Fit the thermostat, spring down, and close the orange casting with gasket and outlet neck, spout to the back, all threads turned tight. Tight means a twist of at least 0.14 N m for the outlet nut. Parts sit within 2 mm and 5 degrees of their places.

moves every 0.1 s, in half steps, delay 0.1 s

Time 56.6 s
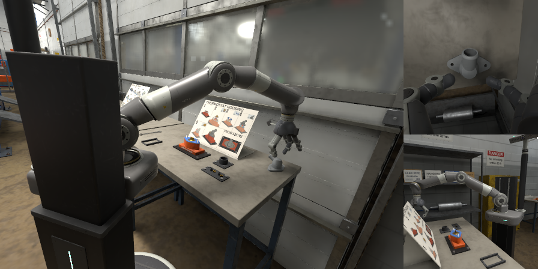C517 R607584461503600501585497552057t500459665i530625657m500539667r470625657e515497423

R499538498
R497542499
R498540501
R500536500
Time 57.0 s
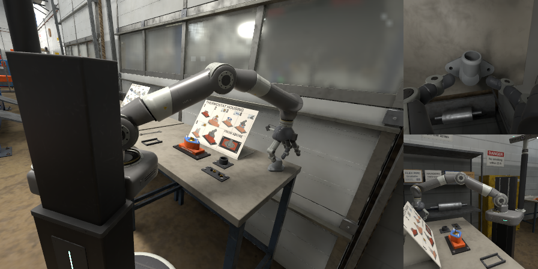C517 R606592461502600501585497553057t500459665i530625657m500539667r470625657e516499423

R500530500
R500522500
R500510500
hold
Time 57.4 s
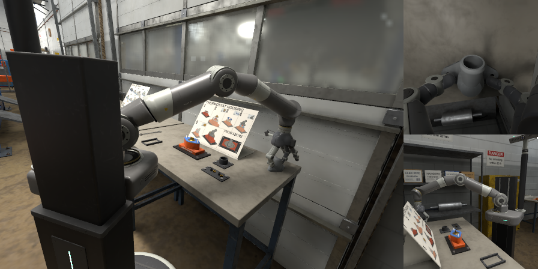C517 R606599461503600501585497553057t500459665i530625657m500539667r470625657e517501424

hold
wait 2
Rt500504494m500495493
Rt500505493
Rm500495494
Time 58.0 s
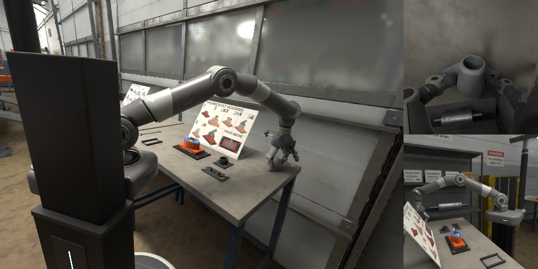C517 R606599461503600501585497553052t500461663i530625657m500536664r470625657e517501424

Rm500496498
Rm500496499
Rt500498503m500499499
Rt500502504i500498502m500493497r500497503
